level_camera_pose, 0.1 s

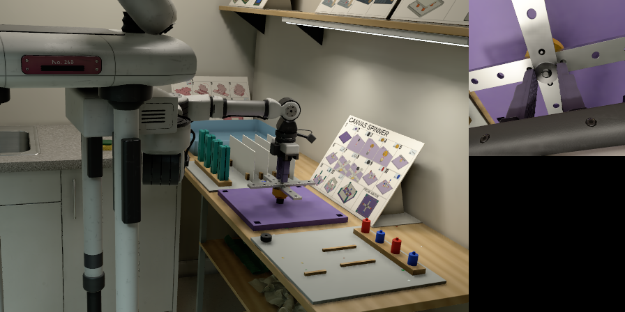R 188 534 1698, 0 100 0, 35 0 -94, 25. Base. Camera 644, 2 27 96, 100 -6 0
R547633675500600500535500406025 B500500500

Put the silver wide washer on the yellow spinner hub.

R547635675500600500535500406000
